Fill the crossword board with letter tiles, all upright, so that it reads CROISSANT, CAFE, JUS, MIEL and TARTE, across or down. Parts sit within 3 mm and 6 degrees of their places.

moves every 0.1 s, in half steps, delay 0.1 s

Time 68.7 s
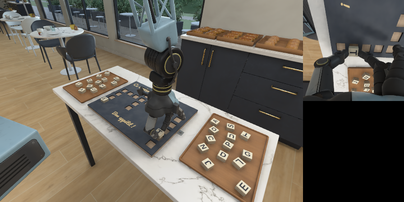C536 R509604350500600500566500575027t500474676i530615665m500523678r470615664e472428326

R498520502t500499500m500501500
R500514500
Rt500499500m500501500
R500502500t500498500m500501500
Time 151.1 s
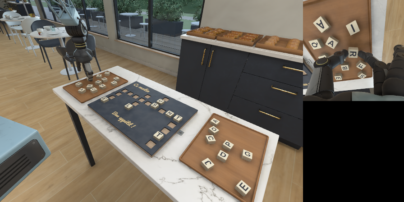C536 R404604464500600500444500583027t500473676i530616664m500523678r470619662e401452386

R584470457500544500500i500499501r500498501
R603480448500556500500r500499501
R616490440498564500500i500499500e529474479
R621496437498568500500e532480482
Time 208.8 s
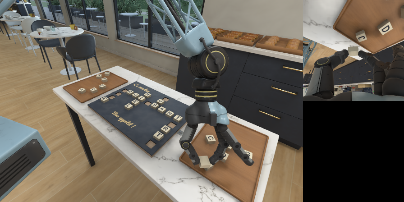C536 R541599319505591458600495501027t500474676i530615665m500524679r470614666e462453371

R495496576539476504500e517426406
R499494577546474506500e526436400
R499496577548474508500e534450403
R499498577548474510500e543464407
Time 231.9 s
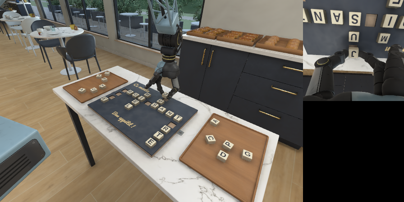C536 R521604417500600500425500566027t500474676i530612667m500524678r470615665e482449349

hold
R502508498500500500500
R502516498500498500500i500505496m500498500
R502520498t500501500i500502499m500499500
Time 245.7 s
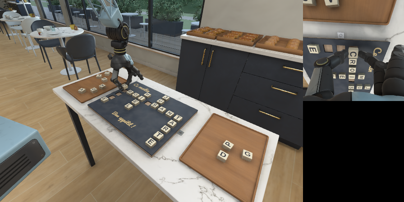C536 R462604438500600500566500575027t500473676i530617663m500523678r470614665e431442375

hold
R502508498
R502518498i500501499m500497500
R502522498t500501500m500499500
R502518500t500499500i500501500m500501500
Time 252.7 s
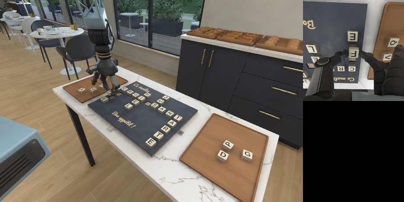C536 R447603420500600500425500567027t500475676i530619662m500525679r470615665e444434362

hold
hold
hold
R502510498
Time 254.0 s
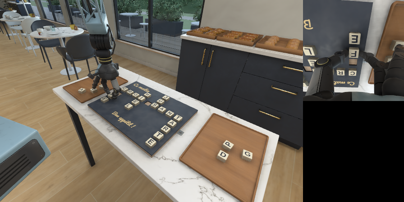C536 R448608420500600500425500566030t500473676i530619662m500526678r470615665e445437365

Rt500493500i500505496m500505500r500508494
R500500500t500495500r500506495
R500494500i500502498m500503500r500503497
R496484501t500499500i500501499m500500499r500502498
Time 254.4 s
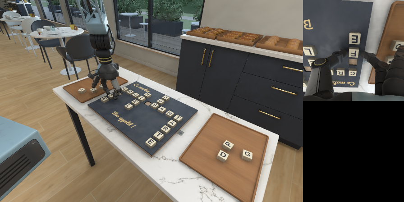C536 R448608420500600500425500566042t500466676i530624658m500531678r470623659e445437365

R490476502t500502499i500501499m500496499r500501499
R475472508500494500500t500503499i500499500m500495499r500500499
R452472518500488500500t500503500i500503497m500498500r500503497
R423476527500484500500t500502500i500502498m500499500r500503497
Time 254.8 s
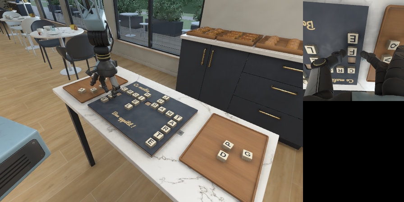C536 R445604420500600500424500565040t500466675i530621660m500530677r470620661e443435362

R397482536500478500500t500500501i500506495m500501501r500506495
R381494542500474500500t500501500i500504496m500499500
R374506544500472500500i500505496m500501500
R383516540500474500500
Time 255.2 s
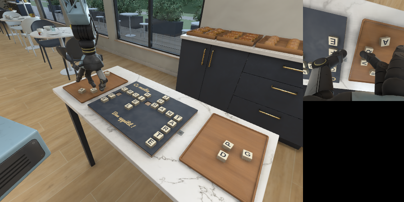C536 R428600426500600500416500554038t500468676i530621660m500529678r470621661e433434365

R402518533500478500500i500505496
R427516525500482500500
R454512516500488502500i500502498
R475506508
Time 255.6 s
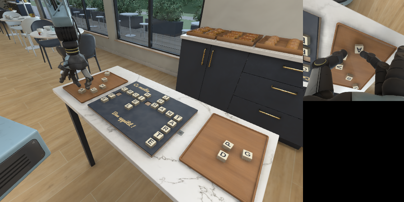C536 R404604434501600499407501537038t500468676i530624657m500530678r470624657e423438373

R492502503
hold
hold
hold
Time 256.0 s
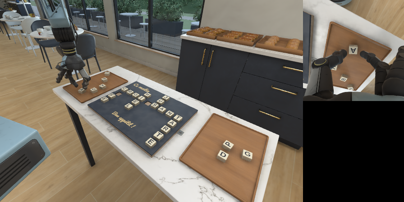C536 R400604436500600500406500535038t500468676i530625657m500530678r470624657e422440374

hold
R500512500
R500524500
R498528500
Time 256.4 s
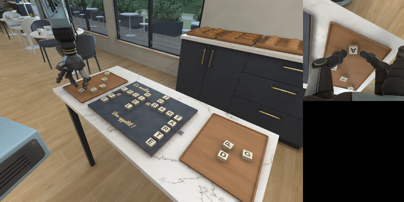C536 R401605436500600500406500535038t500468676i530625657m500530678r470624657e422440375

R498522500t500501500m500499500
R500514500t500504500m500496500
R502508502
R500504500t500504500m500496500
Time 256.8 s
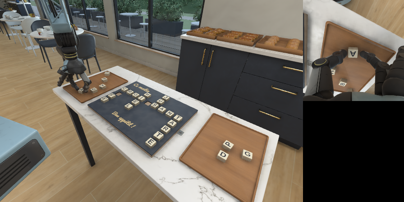C536 R400610436500600500406500535037t500469676i530625657m500529678r470624657e421443378

Rt500504500m500496500
Rt500504500m500496500
Rt500504500m500496500
R502498500t500501500i500499501m500498500
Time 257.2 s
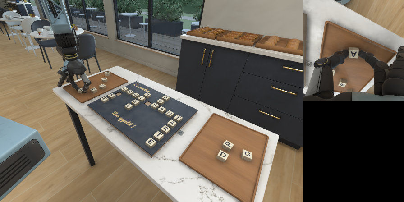C536 R400611436500600500406500535028t500474676i530625657m500525678r470624657e421444378

R500492500i500496504m500498499r500498502
R502484500t500502499i500494505m500496499r500496503
R506472499r500496504
R514464498500502500500
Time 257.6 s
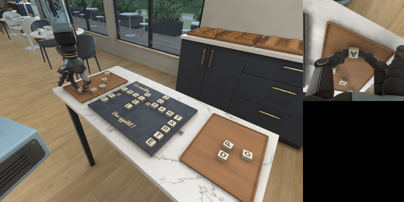C536 R401609436500600500406500535028t500474676i530622660m500524678r470623659e421442377

R534462494500506500500i500496503r500496503
R556464493500510500500
R579470489500514500500
R599480485500518500500i500498502r500497502e540482471
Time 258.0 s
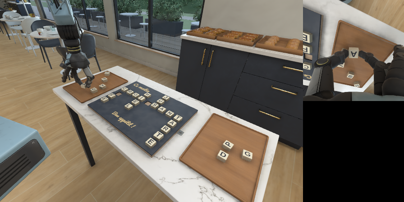C536 R409601435500600500408500540027t500474676i530616664m500524678r470617663e426437371

R613492483500520500500
R617504484500522500500
R619512484498522500500i500502499
R613516483498522498500i500503497
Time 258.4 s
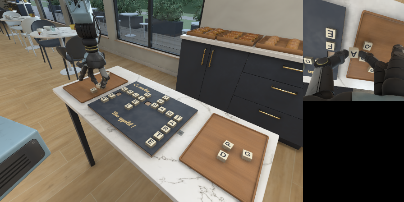C536 R430599432500600500415500552027t500474676i530615665m500524678r470615665e436435366

R597516486500518498500
R575516489502514500500
R551512491500510500500
R532508495500506498500
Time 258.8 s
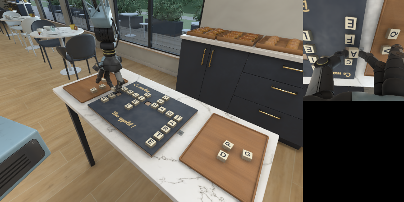C536 R452603429499600500423499564027t500474676i530613667m500524678r470615665e446438364

R514504498
hold
hold
hold
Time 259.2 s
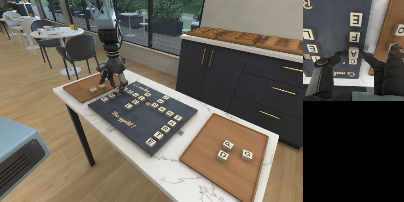C536 R455604428500600500424500565027t500474676i530613667m500524678r470615665e448439365

R498508500
R498516500i500505496m500497499
R500520500t500501500i500502499m500499500
R500516500t500499500i500501500m500501500
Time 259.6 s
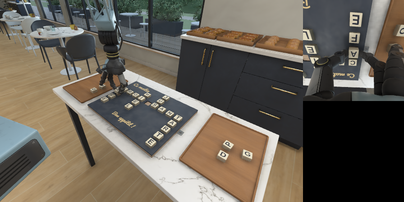C536 R455606428500600500424500565027t500474676i530613667m500524678r470615665e448440366

R500510500
R500506500t500498500m500501500
Rm500501500
Rt500497500m500503500
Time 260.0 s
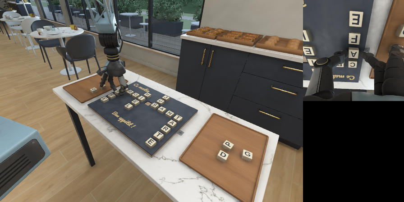C536 R455608428500600500424500565029t500473676i530613667m500525678r470615665e448441367

Rt500496500m500505500
Rm500505500
R500500500t500497500m500504500
R500496500m500503500
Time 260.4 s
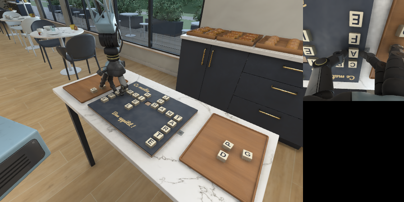C536 R455608428500600500424500565037t500469676i530612667m500529678r470615665e448441367

R500490502500502500500t500499500
R499480504500506502500i500505496m500499500r500504497
R495474509500512502500i500507494r500507495
R490472524500524500500i500510492r500508494
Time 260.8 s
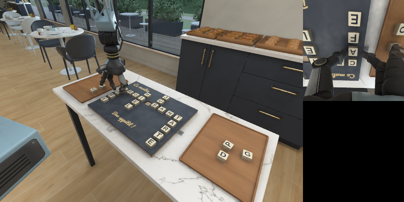C536 R455605429500600500426500567039t500468676i530613667m500531678r470616664e448440366

R480472540500540500500r500506495
R471478556500560500500i500509493
R467484568500574500500
R462494577500584500500i500503497r500503497
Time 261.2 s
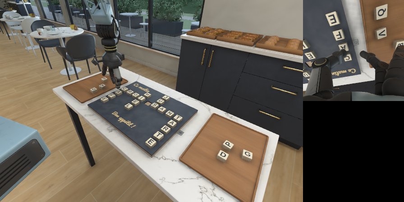C536 R451600437500600500448500585038t500468676i530621660m500530678r470622659e441439368

R459498584500588500500i500503497
R459500584502590500500
R459500584502590500500i500504496
R459500584502590500500
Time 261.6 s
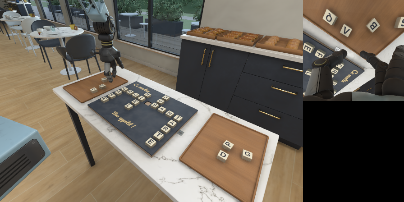C536 R442600456500600500519500598038t500468676i530621660m500530678r470622660e427445378

R459500584502588500500i500505496
R461502582502588500500i500503497
R461506580502586500500i500504497
R461510580502586500500i500501499
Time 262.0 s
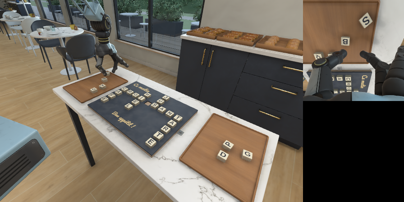C536 R433600474500600500575500566038t500468676i530624658m500530678r470622660e412454388

R463514579502584500500
R467516568502574500500
R473516555502558500500i500501499
R482512536502540500500
